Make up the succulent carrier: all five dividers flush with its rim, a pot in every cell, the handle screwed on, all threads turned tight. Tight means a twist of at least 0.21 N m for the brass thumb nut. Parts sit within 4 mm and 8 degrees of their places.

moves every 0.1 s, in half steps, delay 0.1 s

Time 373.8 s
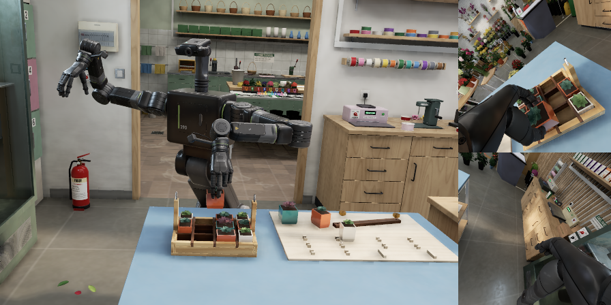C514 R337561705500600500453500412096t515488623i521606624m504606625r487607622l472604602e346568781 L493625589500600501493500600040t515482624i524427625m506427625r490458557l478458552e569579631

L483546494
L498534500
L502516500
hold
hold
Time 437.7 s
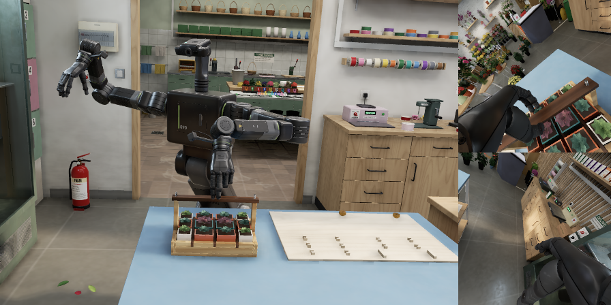C514 R337561705500600500453500412096t515488623i521606624m504606625r487607622l472604602e346568781 L496618572501600499497501600030t515476624i523431625m506431625r490458557l478458551e568574630

Li500499500r500502506l501503504
L500498498l501501505
Lr500500504
Lr500499503l500500503
R502492500 L500494500r500500502e500510500
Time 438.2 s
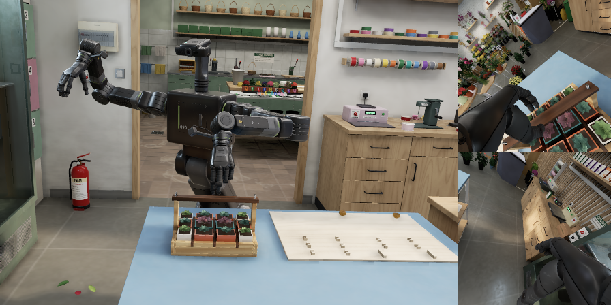C514 R337561705500600500453500412096t515488623i521606624m504606625r487607622l472604602e346568781 L496615572501600499497501600034t515478624i523429625m506429625r490460563l479461557e567572630

R502478500e496484497 L500480500498502502500r500500502l500500502e498522502
R502462500e497472494 L502464500r500500501e494526501
R500456500e495468489 L502456500500500500500e486524500
R500462498e495472489 L502462500e482524500
R500476498e495484489 L500476498e482530502
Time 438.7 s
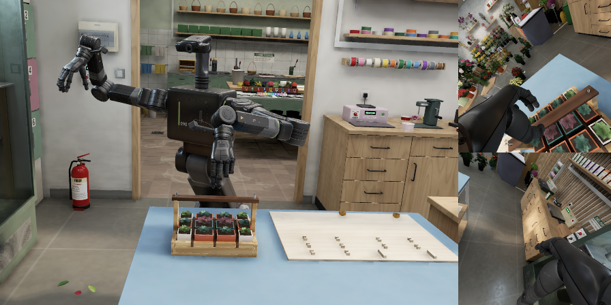C514 R337554705500600500453500412096t515488623i521606624m504606625r487607622l472604602e345563779 L496608572500600499498501600034t515478624i523429625m506429625r490460566l478461560e566577630

R500492498e495498491 Le486530502
Re497506494
L502500500
hold
hold
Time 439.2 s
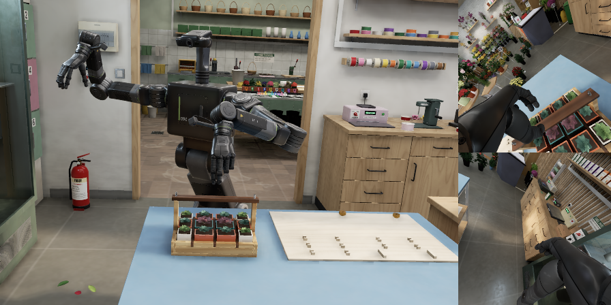C514 R337552705500600500453500412096t515488623i521606624m504606625r487607622l472604602e344562778 L496606572500600499497501600034t515478624i523429625m506429625r490460566l478461560e564582630

L517502508500502500500t500502500i500498500m500498500
L538510519500506500500
L567518531500510500500
L585522541500514500500
L599526547500516500500
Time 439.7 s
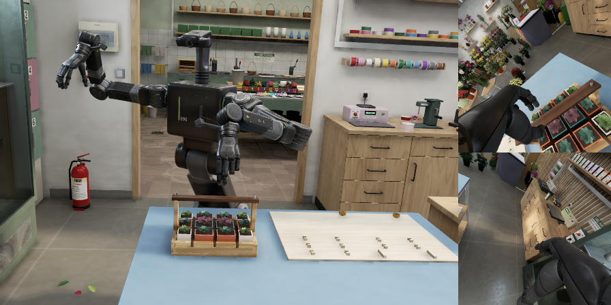C514 R337552705500600500453500412096t515488623i521606624m504606625r487607622l472604602e344562777 L503608575500600499501501600037t515479624i523427625m506427625r490460566l478461560e572580636

L600528549502520500500
L600528549502524500500
L598526549502528500500
L598528549502530502500
L598528549502530502500e523404600
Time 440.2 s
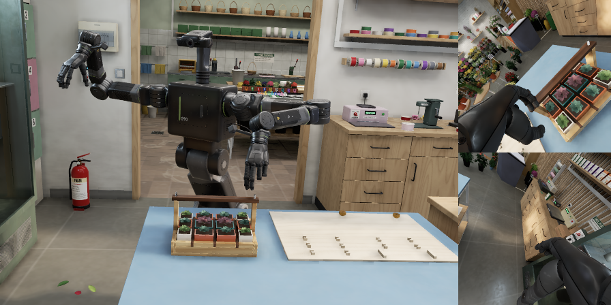C514 R338552705500600500453500412096t515488623i521606624m504606625r487607622l472604602e344562777 L528615589501600499520500598038t515480624i523427625m506427625r490460566l478461560e594557662

L599528547500528502500
L599526545500526500500
L601528545500524500500e505466569
L601526545500522500500e516508575
L599528547500520500500e522540580
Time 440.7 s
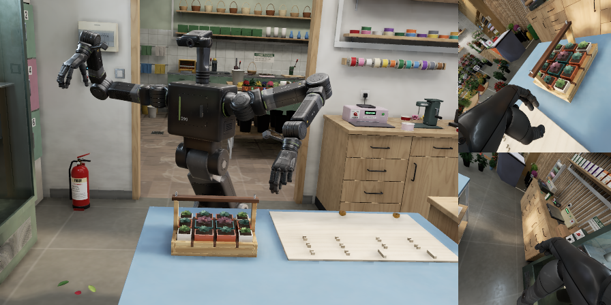C514 R337552705500600500453500412096t515488623i521606624m504606625r487607622l472604602e344562777 L553623602500600500543500590038t515480624i523427625m506427625r490460566l478461560e596538684

L597528547500520500500
L598530549502518498500
L596530549502514498500
L594530549502512498500
L595530547500510500500e503554551
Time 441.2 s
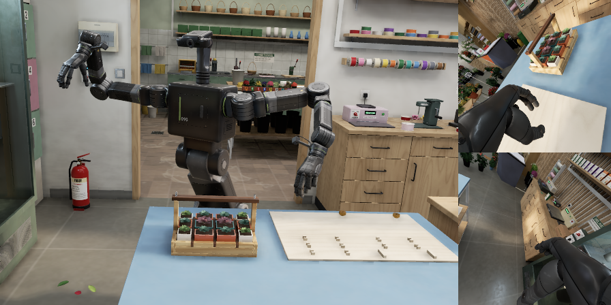C514 R338551705500600500453500412096t515488623i521606624m504606625r487607622l472604602e344562777 L579630615500600500556500583038t515480624i523427625m506427625r490460566l478461560e600550703

L597528547500508500500e500552546
Re501498504 L600528549500506498500
L598528549500506498500
L599528547
L597534547502504500500
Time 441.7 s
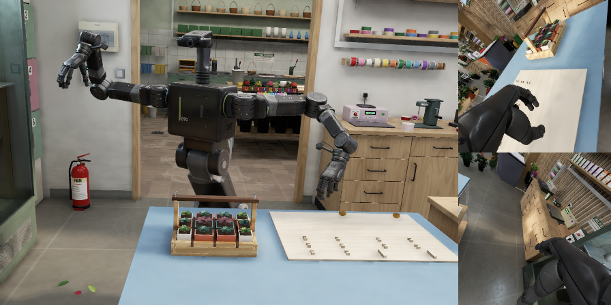C514 R338551705500600500453500412096t515488623i521606624m504606625r487607622l472604602e344562777 L604638629499600500561501579038t515480624i523427625m506427625r490460566l478461560e600562714

L589536542
L567540531
L542540520500502498500
L519534509
L504522503
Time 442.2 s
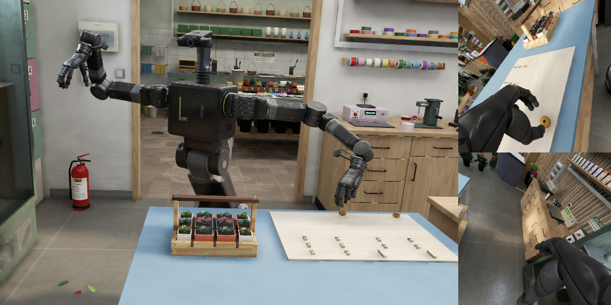C514 R338551705500600500453500412096t515488623i521606624m504606625r487607622l472604602e344562777 L623648639499600500563501578038t515480624i523427625m506427625r490460566l478461560e600572713

L498510498
hold
hold
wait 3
L496498497
hold
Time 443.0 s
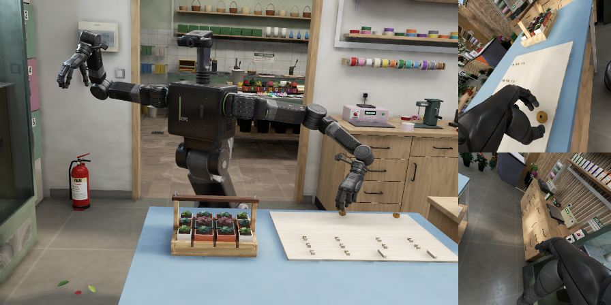C514 R338551705500600500453500412096t515488623i521606624m504606625r487607622l472604602e344562777 L624651639500600500563500577038t515480624i523427625m506427625r490460566l478461560e600574712

hold
hold
Le497506506
Le495526509
Le490542515
L498498500e490546513
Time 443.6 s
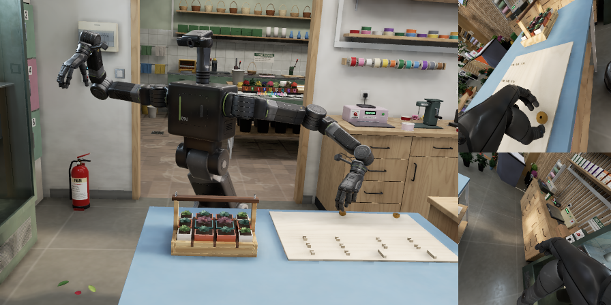C514 R338551705500600500453500412096t515488623i521606624m504606625r487607622l472604602e344562777 L624651639500600500563500577038t515480624i523427625m506427625r490460566l478461560e600576713

Le489548511
Le489542507
hold
hold
hold
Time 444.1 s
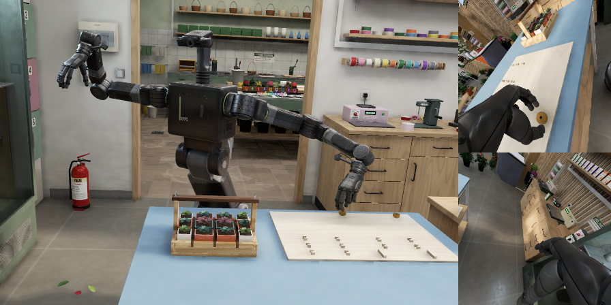C514 R338551705500600500453500412096t515488623i521606624m504606625r487607622l472604602e344562777 L624651639499600500563500578038t515480624i523427625m506427625r490460566l478461560e597586715

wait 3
L498508498
L499518496
L499522496
L499520496500500498500t500496500i500501500m500502500
L498516498t500494500i500504500m500504500
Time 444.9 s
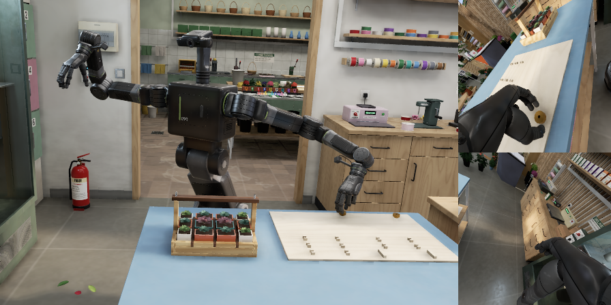C514 R338552705500600500453500412096t515488623i521606624m504606625r487607622l472604602e344562777 L624654639499600500563500577038t515480624i523427625m506427625r490460566l478461560e597588714

L498510498m500504500
Lt500495500i500504500m500504500
Lt500496500i500503500m500504500
Lt500496500i500504500m500504500
Lt500495500m500504500
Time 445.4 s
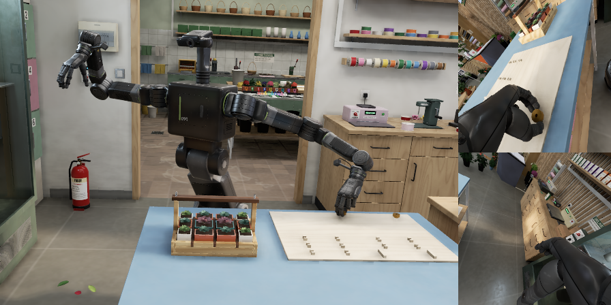C514 R338551705500600500453500412096t515488623i521606624m504606625r487607622l472604602e344562777 L624657638500600500563500578025t515473624i523432625m506433625r490460566l478461560e597589713

L498498500t500501500i500504500m500505500
Lt500499499i500499500m500501500
Lt501494498i500501500m500501499r500500499l501500499
Lt501490498i500501500m500501499r500500497l501500497
Lt501492498i500503499
